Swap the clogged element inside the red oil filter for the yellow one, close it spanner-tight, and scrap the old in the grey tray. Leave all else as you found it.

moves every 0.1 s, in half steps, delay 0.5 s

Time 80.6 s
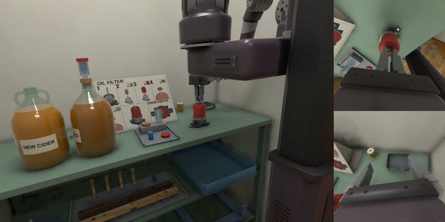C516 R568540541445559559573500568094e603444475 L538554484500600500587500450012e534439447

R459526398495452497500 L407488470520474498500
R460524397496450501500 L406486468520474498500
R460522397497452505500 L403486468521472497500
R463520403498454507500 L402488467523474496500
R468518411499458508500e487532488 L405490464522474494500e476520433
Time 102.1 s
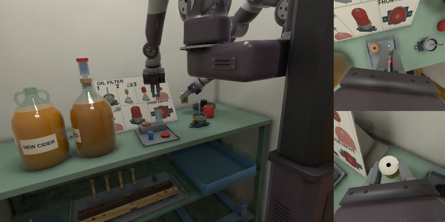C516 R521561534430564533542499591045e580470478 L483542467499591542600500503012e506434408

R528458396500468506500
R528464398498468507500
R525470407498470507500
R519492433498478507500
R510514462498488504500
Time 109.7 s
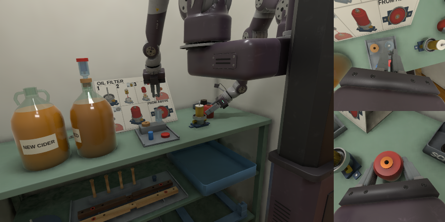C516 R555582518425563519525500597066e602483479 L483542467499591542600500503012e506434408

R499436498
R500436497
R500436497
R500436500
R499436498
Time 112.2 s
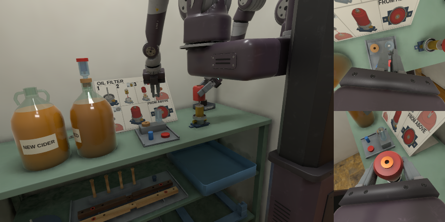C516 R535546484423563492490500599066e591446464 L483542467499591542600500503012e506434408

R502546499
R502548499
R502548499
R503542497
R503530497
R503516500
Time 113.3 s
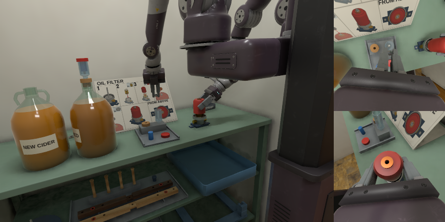C516 R536565484423563492490500599066e589463468 L483542467499591542600500503012e506434408

R502502499
R502508499
R502510499
R502508499
R500510497
R500510497
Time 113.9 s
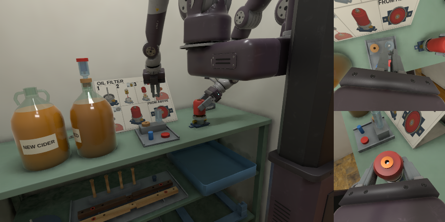C516 R536565484423563492490500600066e589463468 L483542467499591542600500503012e506434408

R502508499
R502506499
hold
hold
R502498499500500500513 L520500504497512505500
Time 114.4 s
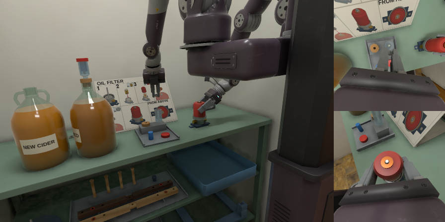C516 R536568484423563492490500599066e589466469 L483542467499591542600500503012e506434408

R503496497500500500524 L539500511491526511500
R513482499 L561502518485544516500
R523464502 L578504522480556520500
R535446504 L586504526480564520500
R545434506499502498500 L589504526479566518500
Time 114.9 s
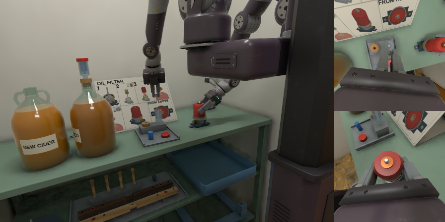C516 R536570484423563492490500600066e589467469 L484542467499591542600501502012e506434408

R553428509496508495500 L592504526478568514500
R559428515495516491500 L593502530478570511500
R567432521495528486500 L591500532479572510500
R572434527493540483500 L590502530480570507500
R576436532493548483500 L583510525480566504500
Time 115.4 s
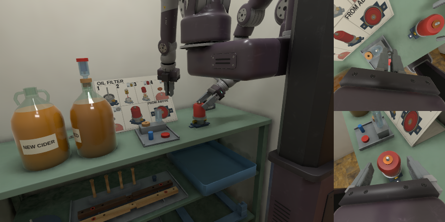C516 R543559485423563493491500600090e594457468 L504544474499597525585514450012e512426430

R578436535493552483500 L572518525483556502500
R578436538495552486500 L546526516490536498500
R577436539498554489500e523430459 L519528507497516497500e507520508
R577434536501554492500 L503518503
R578434535503554495500
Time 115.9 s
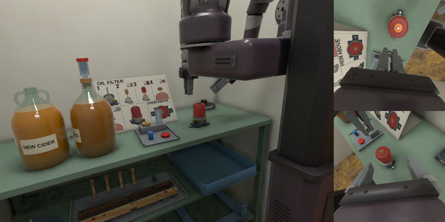C516 R561541492432572512521504598090e604435460 L528546481499600504537504407012e527429444

R577436533506552498500 L499498498500500500500
R570440532507550502500 L500496497
R555452526507540502500
R540468518505528503500
R521482508
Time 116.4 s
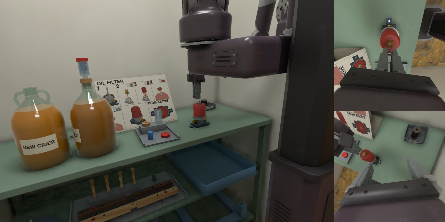C516 R582524502451578540565502576090e610418447 L534552483500600500521500402012e531435447

hold
R500496497502502499500
hold
hold
hold
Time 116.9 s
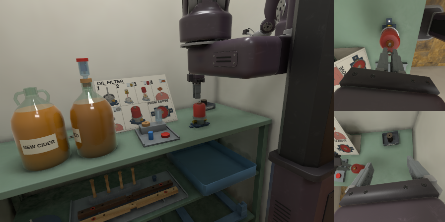C516 R595514508464574556584501553090e612410442 L535552483500600499521499402012e531435447

R499498498
L499498498
R497498497 L497498497
R497498497 L497498497
hold
hold
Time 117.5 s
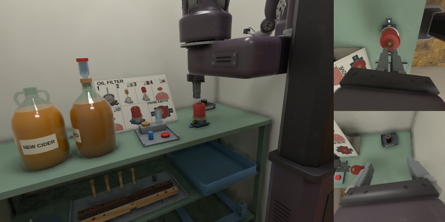C516 R595514508465574557585500553090e612410442 L535552483500600500521500402012e531435447

L511508501
L521516503
L518520503
L511518501
L504514499
L500512497
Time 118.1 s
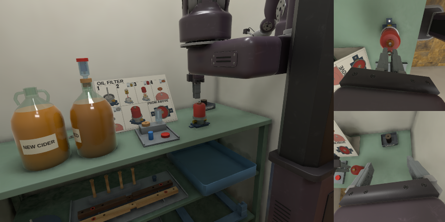C516 R595514508465574557585500553090e612410442 L535553484500600499521499402012e532436448

hold
hold
R499498498
hold
L499502498500508500500
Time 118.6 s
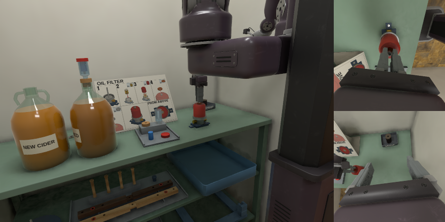C516 R595514508465574557585500553090e612410442 L538557484500600499521499402013e534440449

L499502498502546499500
L499502498502588499500
L499502498500610500500
L499502498500614500500
L499502498500614500500
L499502498500616500500
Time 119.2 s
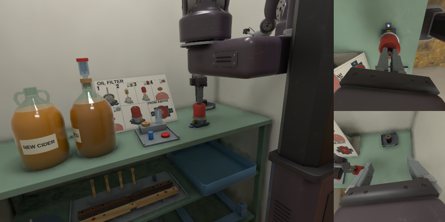C516 R595514508465574557585500553090e612410442 L538557484500600500507500400012e534440449

L499502498500616500500
L499502498500614500500
L499502498500614500500
L499502498502614499500
L499502498502616499500
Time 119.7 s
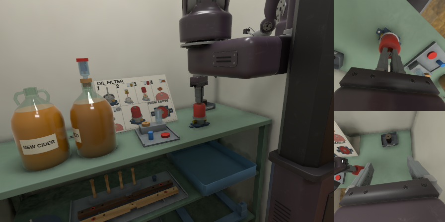C516 R595514508465574557585500553090e612410442 L538557484500600500418500442012e534440449

L499502498500614500500
L499502498501614502500
L499502498501616502500
L499502498500616500500
L499502498500614500500
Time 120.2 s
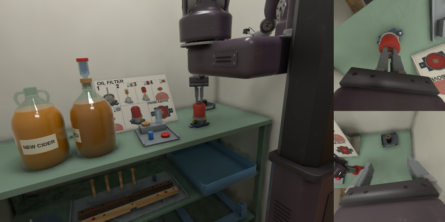C516 R595513508465574557585500553090e612410442 L538557484501600500409501542012e533440449

L499502498500614500500
L499502498500616500500
L499502498502616499500
L499502498502614499500
L499502498500614500500
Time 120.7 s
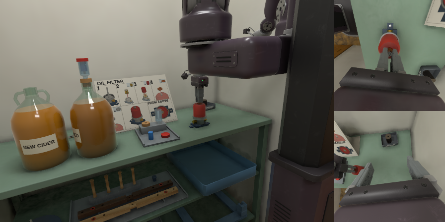C516 R595514508465574557585500553090e612410442 L538558484500600500480500598012e534441449

L499502498500608500510
L499502498502572499508
L499500498502522499500
L499496496501458502500
L499496496501406502500
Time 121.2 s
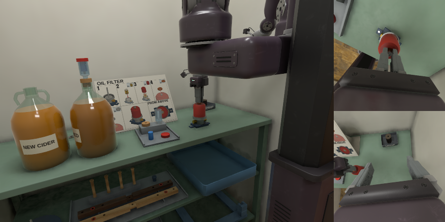C516 R595514508465574557585500553090e612410442 L538558484500600499581500558012e534441449

L500496497500384500500
L500498497500378500500
L499498498500378500500
L499498498500378500500
L500498497500378500500
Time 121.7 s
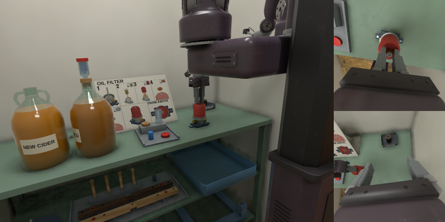C516 R595514508465574557585500553090e612410442 L538558484500600500586500551020e534441449

L500498497500378500500
L500498497500380500500
L499498498500378500500
L499498498500378500500
L499498498500378500500
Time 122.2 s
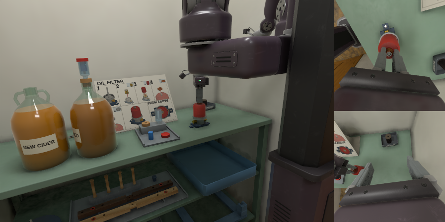C516 R595514508465574557585500553090e612410442 L538558484500600500481500598020e534441449

L499498496500380500500
L499498496500380500500
L499498498500378500500
L499498498500378500500
L499498498500378500500
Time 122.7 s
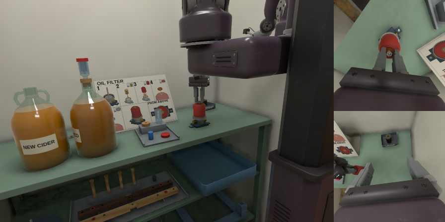C516 R595514508465574557585500553090e612410442 L538558485500600500407500536020e534441449

L500498497500378500500
L500498497501380502500
L500498497501380502500
L499500498500378500500
L499500498500378500500
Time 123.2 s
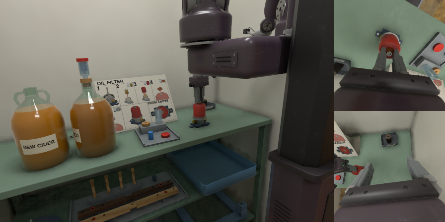C516 R595514508465574557585500553090e612410442 L538558484500600500435500424020e533441449

L499498498500378500500
L500498497501386502489
L499498496501422502500
hold
L497498497502536499500
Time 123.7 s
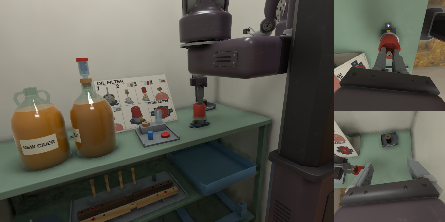C516 R595514508465574557585500553090e612410442 L538558485500600499540499409020e534441449

L497498497502592499496
L497498497500618500500
L497498497500622500500
L497498497500624500500
L497498497500624500500
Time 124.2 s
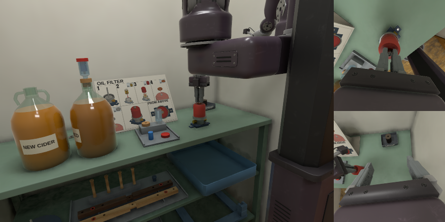C516 R595514508465574557585500553090e612410442 L538558484500600500577500436013e534441449

L499498498500624500500
L499498498500624500500
L499498498500622500500
Re500500500 L499498498500622500500e501496507
L499498498500622500500
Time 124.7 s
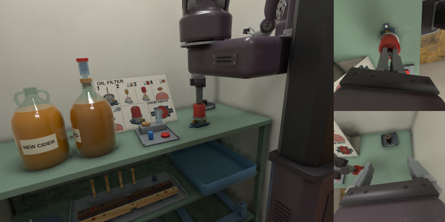C516 R595514508465574557585500553090e612410442 L538558484500600500489500401012e533441448

L499498498500620500500
L499498498502622499500
L499498498502622499500
L499498498500622500500
L499498498501622502500
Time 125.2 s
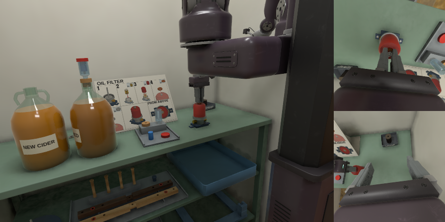C516 R595514508465574557585500553090e612410442 L538558484500600499402500478012e534441449

L499498498502622499500
L499498498502620499500
L500498497500620500500
L500498497501622502500
L500498497502622499500
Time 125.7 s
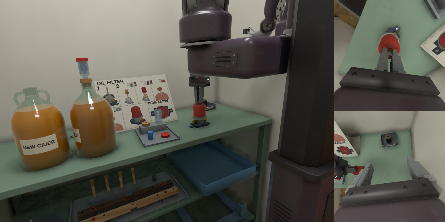C516 R595514508465574557585500553090e612410442 L538558484500600499430501571012e534441449

L500498497502622499500
L500498497500620500500
L500498497500614500510
L500498497500578500508
L500498497502540499500
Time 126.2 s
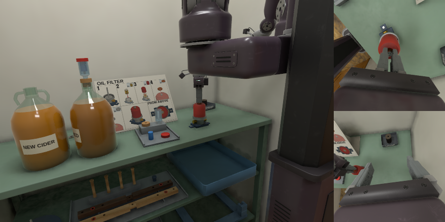C516 R595514508465574557585500553090e612410442 L538558484500600500533500594012e534441449

hold
L497500497500502500500
hold
L499498498500500500500
hold
